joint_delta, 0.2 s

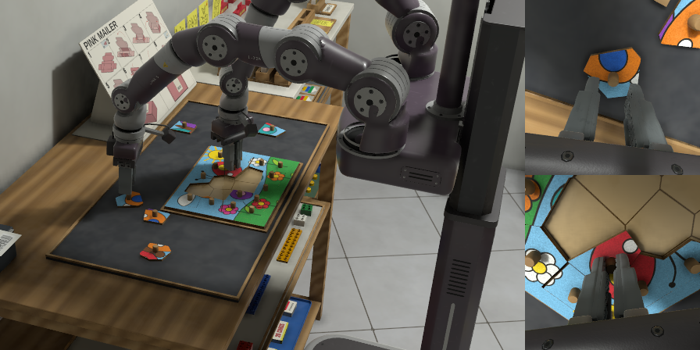R joints -22 42 41 76 -1 22 52, 430 -43 37, -1 -1 -100, 50 86 -1, 10. L joints -3 73 6 56 -2 41 19, 609 165 52, 7 2 -100, -26 97 0, 28. Torso joints 755. Base. Camera -156 1605 1041, 25 -82 -51, -95 -32 4

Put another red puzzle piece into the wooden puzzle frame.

R503507499494500500497490 L500526498479500495500500 B500500500
